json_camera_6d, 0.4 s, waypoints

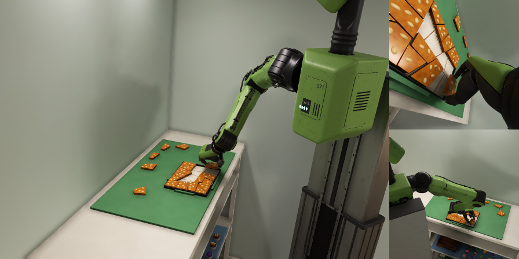R 75 151 1626, 27 57 78, -90 -14 42, 35, tips 14 12 125, 15 78 125, 6 44 67, -10 41 59. Base. Camera 1618, 7 -93 -36
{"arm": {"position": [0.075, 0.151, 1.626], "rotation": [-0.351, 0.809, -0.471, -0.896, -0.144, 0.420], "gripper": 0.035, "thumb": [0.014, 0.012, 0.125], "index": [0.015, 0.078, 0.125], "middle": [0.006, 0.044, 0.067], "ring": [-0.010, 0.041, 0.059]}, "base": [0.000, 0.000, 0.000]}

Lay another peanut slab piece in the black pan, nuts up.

{"arm": {"position": [0.077, 0.169, 1.633], "rotation": [-0.348, 0.797, -0.495, -0.893, -0.119, 0.435], "gripper": 0.020, "thumb": [0.014, 0.017, 0.124], "index": [0.016, 0.073, 0.126], "middle": [0.006, 0.044, 0.068], "ring": [-0.010, 0.041, 0.060]}, "base": [0.000, 0.000, 0.000]}
